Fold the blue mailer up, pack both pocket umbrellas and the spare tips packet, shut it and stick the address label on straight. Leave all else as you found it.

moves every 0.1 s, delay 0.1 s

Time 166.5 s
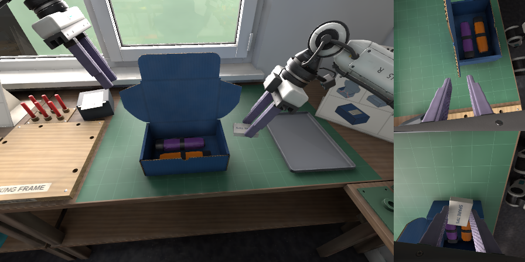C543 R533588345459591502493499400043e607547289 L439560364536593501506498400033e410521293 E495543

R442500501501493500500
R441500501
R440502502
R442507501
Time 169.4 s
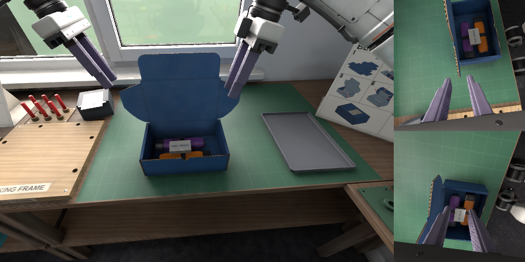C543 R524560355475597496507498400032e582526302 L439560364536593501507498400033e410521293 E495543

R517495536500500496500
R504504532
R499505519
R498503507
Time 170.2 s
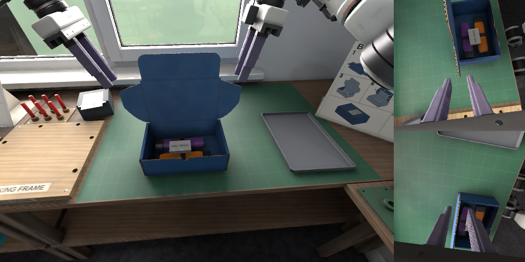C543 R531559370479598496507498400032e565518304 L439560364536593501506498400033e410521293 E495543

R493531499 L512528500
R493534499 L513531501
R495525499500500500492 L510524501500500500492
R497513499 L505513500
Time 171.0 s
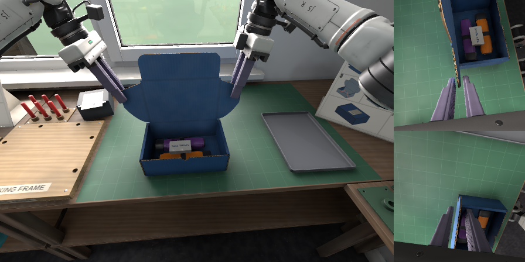C543 R528573369480598496507498400018e571526305 L445573364536593501506498400017e406529292 E495543

R500500500500500500492
L500500500500500500497
R500500500500500500496
L500500500500500500497
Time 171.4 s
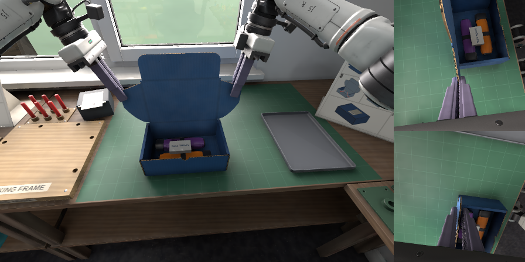C543 R528573369480598497507498400003e571526305 L445573364536593501506498400003e406529292 E495543

R500500500500500500497
hold
R500500500500501500500 L500500499500499500500
R500500496500509500500 L501500496500491500500
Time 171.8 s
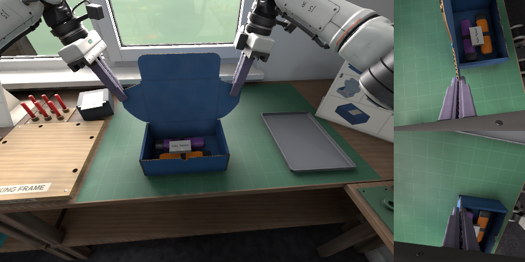C543 R528573370480598497507498400002e571526305 L445573364536593501507498400002e406529292 E495543

R500500492500519500500 L502500491500482500500
R498500488501527500500 L504500486501473500500
R497500485502534500500 L507501482502466500500
R494501483502538501500 L510501480503462499500
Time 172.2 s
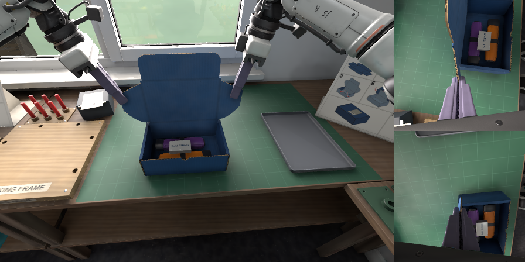C543 R528573366480598506475500403002e580528303 L446573360533593514538500408002e395532287 E495543

R492501482503540502500 L513502480503460499500
R490502483504541502500 L516503482504459498500e488493488
R488503484505541503500 L519504483505459497500
R487504486506541505500 L520505486506460497500
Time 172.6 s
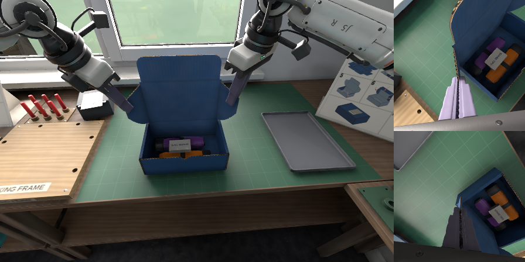C543 R524573358486596524423505436002e591529299 L451573351519591538585505447002e384531278 E495543

R486505487507539506500 L521506488508462496500
R486506489509535507500 L519507491509466495500
R488507490510529507500 L517509492511471494500
R492510491514520507500 L511512493515481496500
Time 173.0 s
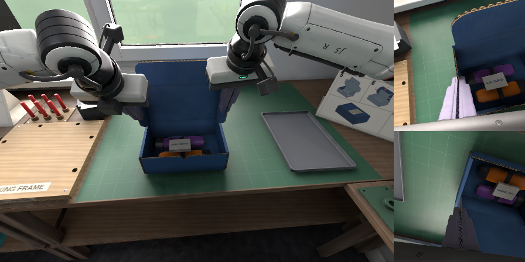C543 R518575353496591541401502488002e590529299 L460576346498583556600501501002e389529282 E495543

R497513490518509504500 L506516491519492499500
R500517490521502502500 L502519491521498502500
R501519490523500502500 L501522492522500503500
R500518491520499502500 L501520493520500502500
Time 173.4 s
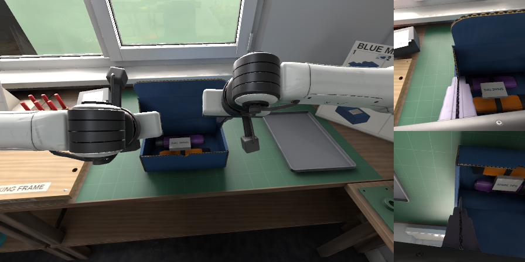C543 R517581349498573568400497500002e593533299 L462583343492562578599496513002e392535285 E495543

R500514494514499501500e502514499 L503515495514500501500e508508506
R499510497510500501500e499509500 L504512497509500501500e520469513
R499509498508500501512 L503511498508501501500e538439520
R499506499505499501500 L500507500505501502500e535450514
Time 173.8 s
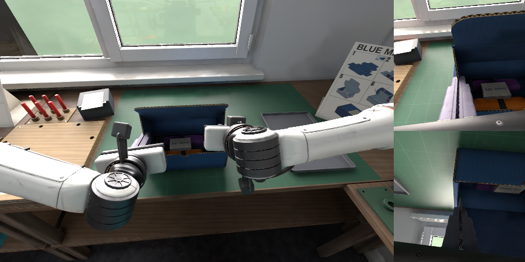C543 R518588347497555583400495499002e594541298 L462590340491541591599494512002e397537288 E495543

L499503501e515477504
hold
R500499499
R501491487
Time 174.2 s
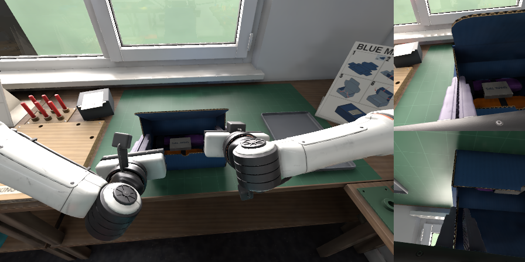C543 R517589346496553585400495498014e594543298 L462591340492538592599495511002e406524292 E495543

R502481472500499499500e498486502
R514472476496490492500e522469488 Le499499499
R527466491491478482500e552459465
R527460504489472478500e555459455
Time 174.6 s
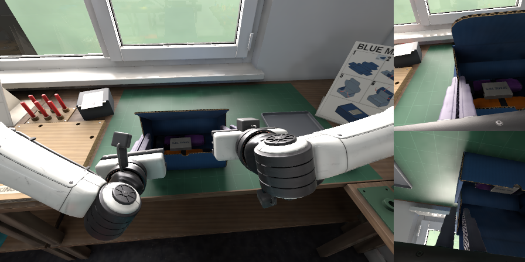C543 R521579338492557582401503487014e598536296 L462590340492538592599495510002e406524292 E495543

R517455511488471478500
R505452515488471478500
R497451518488470478540
R483460515488469478540
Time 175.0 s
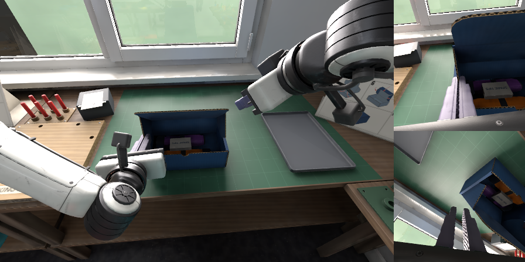C543 R527559343482575563422528445014e613520282 L462590340492538592599495511002e406524292 E495543

R468472511489469478540
R457486507489470478540
R452496504489471478536
R450505502490471478500
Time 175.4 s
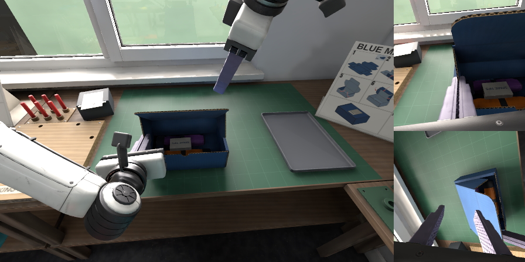C543 R512548347485591539466532412072e593508292 L462591340492538592599495511002e406524292 E495543

R451510501490471479500
R458515500494480486500
R466517499498492494500
R480512500
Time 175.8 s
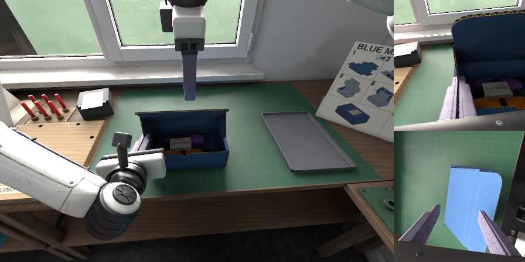C543 R493553347499597523507523403079e562505300 L462591340492538592599495511002e406524292 E495543

hold
hold
R501500500501500501500
R500500500
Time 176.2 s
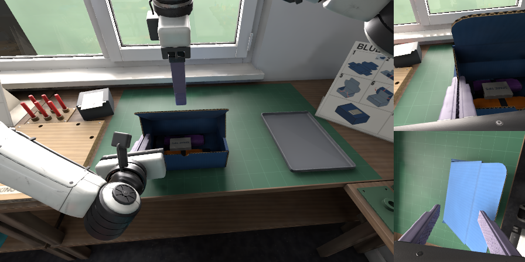C543 R489555347499597524507524403079e556507301 L462591340492538592599495511002e406524292 E495543

hold
hold
hold
R502505491
R503511483500501500500
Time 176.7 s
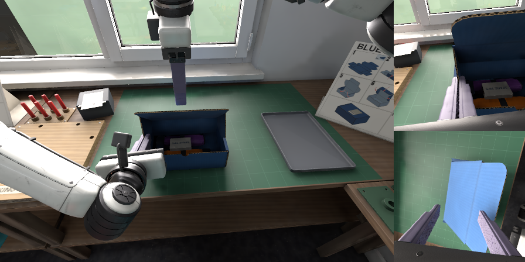C543 R489556347499597524507524403079e557507301 L462591340492538592599495511002e406524292 E495543

R503516482
R502520484
R501523487
R501526491e505507503
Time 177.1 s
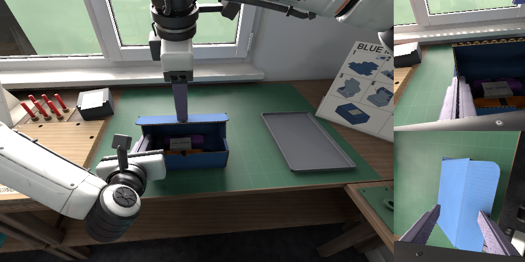C543 R490563340498597525505525403079e562508301 L462591340492537592599495510002e406524292 E495543

R500527497
R500526501
R500523505
R500520508 L499499502498499500510
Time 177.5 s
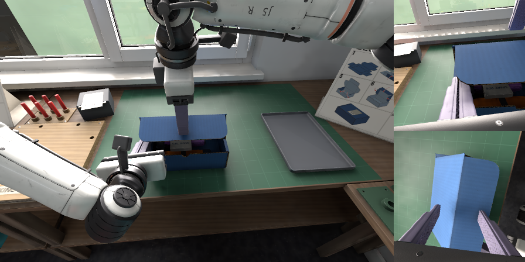C543 R490573339499597525506525403079e563512303 L462591340492538592599495510002e406525292 E495543

R500513506
hold
R500506502
hold
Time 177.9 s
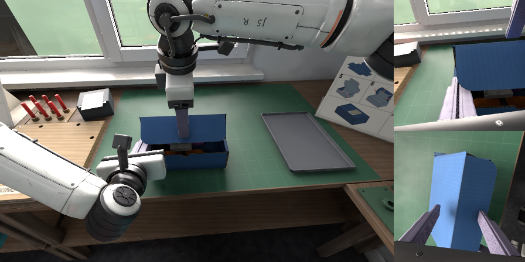C543 R490576341499597523506524403079e563514304 L462592340492538592599495511010e406524292 E495543

hold
L501498497
L503492483
L502488472499500500495
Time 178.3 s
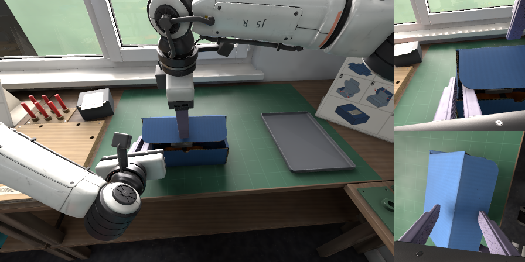C543 R490576341499597523506523403080e563515304 L462591339492539592599495511012e406524292 E495543

L491496482494502502500
L481508500489504503500
L486517514488504502500
L498518520492503501500e492495494
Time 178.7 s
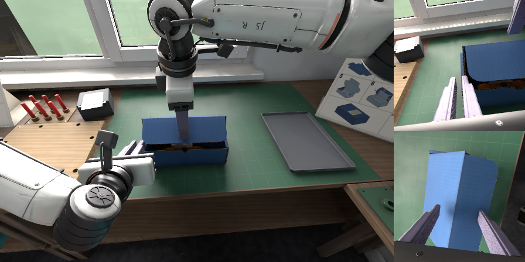C543 R490577341499597524506524403080e563515304 L458591335494548588600499508008e400521288 E495543

L502514515496501501497
L501510506
L500507501
hold
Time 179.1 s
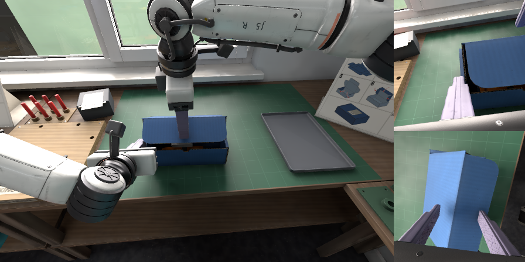C543 R490577341499597524506524403079e563515304 L458595340495552585600500506000e398520287 E495543

hold
R501507505500501500500
R502512508500503500500
R502514511
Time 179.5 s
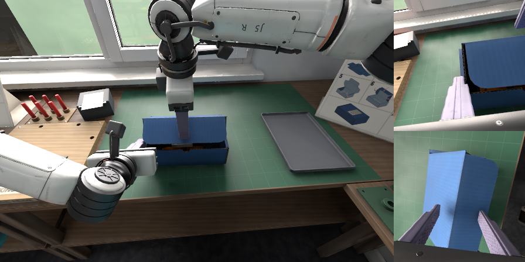C543 R490578342499597524505524403080e563515304 L458595340495551586600500506000e398520287 E495543

R501513512 L499506500498500500500
R500511513
R500511514499500500500
R500515513490500499500
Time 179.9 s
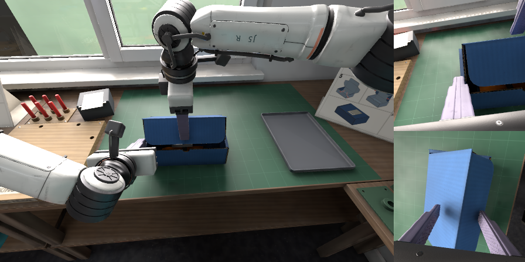C543 R490583346499597523503523403080e561518305 L458595340495552585600500506000e398520287 E495543

R501519511482500499500
R501517507
R500513503502500500500
R501513500509500500500
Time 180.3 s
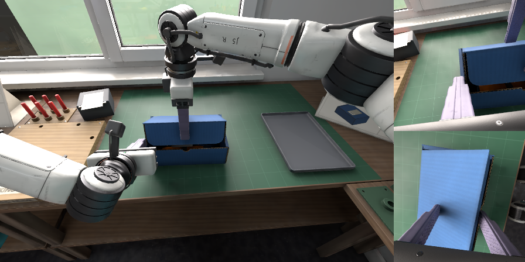C543 R490588349500600507503507400080e555524306 L458595340495552585600500506000e398520287 E495543

R501512498511500500500
R501510497511500500500
R501509497510500501500
R500506498506500501500
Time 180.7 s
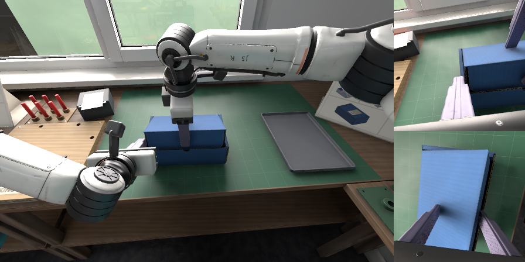C543 R490592347500597524503524403080e561523306 L458595340495552585600500506000e398520287 E495543

R500503499
R500501495
R501500490499500500500
R504493485494500499500
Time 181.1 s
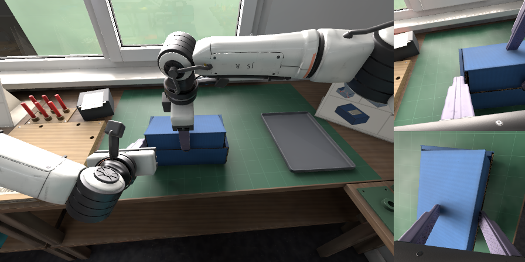C543 R491593345499596528503528404080e563522306 L458595340495552585600500506000e398520287 E495543

R507485482488500499500
R511480478485500499500 L499506499
R514481473485500499500
R510488481491500500500
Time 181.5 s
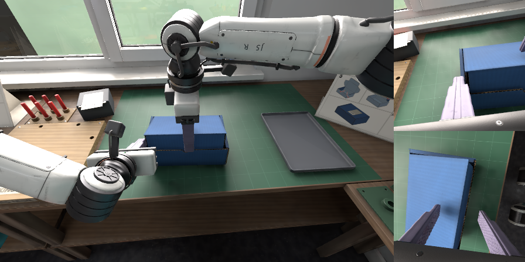C543 R494586336500599511503511401079e565520305 L458595340495552585600500506000e398520287 E495543

R503496494497500500500
hold
hold
hold
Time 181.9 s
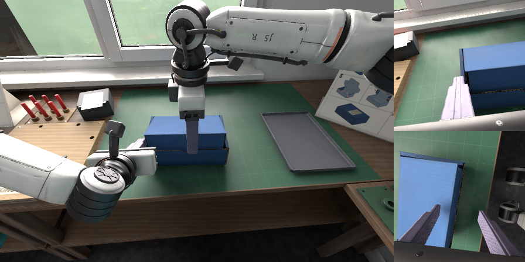C543 R496584333500600506503506400079e567520305 L458595340495552586600500506000e398520287 E495543

hold
R500501501
hold
R500501501
R500501501
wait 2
R500509498 L494497503
R500518495499501500500 L488489508498500499538
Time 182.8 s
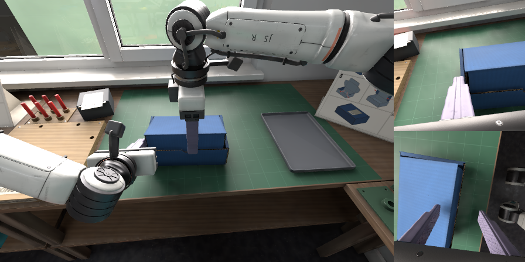C543 R496585333500600506503506400079e567520305 L458595340495552585600500506000e398520287 E495543

R500524494 L477486520500497495500
R500527494 L470489530501493490500e473498478
R500525496 L470492531502489484500e476504480
R500520498e500506501 L472493527503486478500e478511482
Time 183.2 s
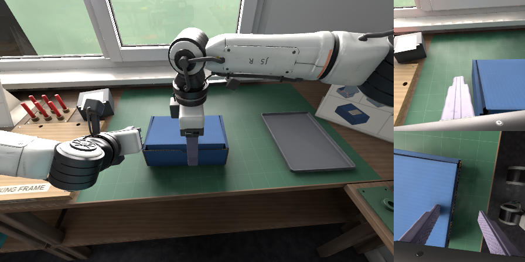C543 R496595331500600505502505400080e568524305 L448590350495553585599489513009e389518279 E495543

R500511499 L472494523503484475500e480514483
R500501499 L470496520503483475500
R500485500 L468498517503484475500
R501471505501500500500 L466499514503484475500
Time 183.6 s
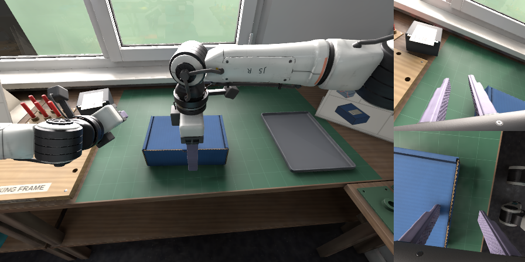C543 R496598330500600505502505400079e568525306 L435588360493552585582454535038e379523271 E495543

R507470521503500500500 L465499511503484475500e485511480
R515478538505500500492 L466500511503484475500
R520487547507500500500 L466500511503484476500
R523494549508500500500 L465500510503483476500e488517482
